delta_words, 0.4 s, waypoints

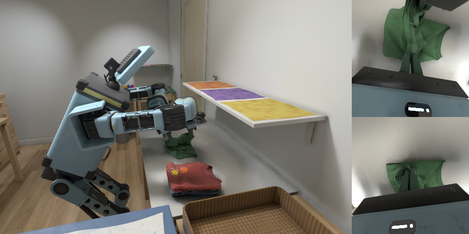R 84 498 1100, 15 96 26, 27 21 -94, 2. L -36 506 1077, 38 88 29, 26 21 -94, 6. Base. Camera 598, 0 33 95, 100 1 0

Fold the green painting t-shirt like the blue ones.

R down 2 open 2 L down 1 close 1
